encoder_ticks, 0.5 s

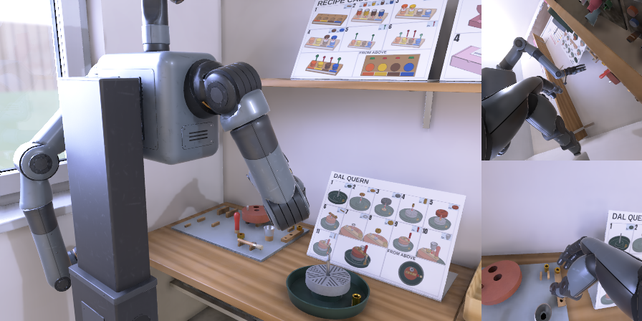R joints 12 23 -47 101 -9 -61 94, 557 -35 163, 18 43 -89, 91 -42 -1, 38, tips 17 18 124, 26 71 124, 6 72 124, -15 73 121. L joints -53 13 -20 63 -9 104 -91, 91 266 114, 88 34 32, -28 93 -22, 96, tips 17 13 122, 29 -106 123, 6 -107 125, -18 -107 121. Torso joints 851. Base. Camera -547 -792 614, 73 64 -23, 66 -75 0
2189,2307,1515,3197,1946,1350,3114,38,17,18,124,26,71,124,6,72,124,-15,73,121,1447,2199,1823,2760,1940,3226,1018,96,17,13,122,29,-106,123,6,-107,125,-18,-107,121,851,0,0,2048

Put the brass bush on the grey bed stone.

2322,2262,1476,2935,2003,1514,3058,36,17,21,124,26,73,125,6,73,125,-15,73,121,1448,2199,1823,2759,1940,3227,1017,96,17,13,122,29,-106,124,6,-107,125,-18,-107,121,851,0,0,2048
